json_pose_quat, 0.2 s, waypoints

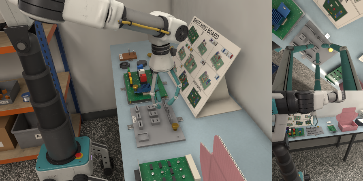R 525 -338 75, -1 0 -100, 29 -96 0, 34, tips 0 -24 199, 20 12 200, -21 12 199. Base. Camera 388 -1090 616, 5 84 -53, 99 -12 -9
{"arm": {"position": [0.525, -0.338, 0.075], "rotation": [0.002, -0.989, -0.147, 0.003], "gripper": 0.034, "thumb": [0.000, -0.024, 0.199], "index": [0.020, 0.012, 0.200], "middle": [-0.021, 0.012, 0.199]}, "base": [0.000, 0.000, 0.000]}

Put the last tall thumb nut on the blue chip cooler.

{"arm": {"position": [0.546, -0.386, 0.070], "rotation": [-0.001, -0.955, -0.296, 0.001], "thumb": [0.000, -0.023, 0.200], "middle": [-0.020, 0.012, 0.199]}}
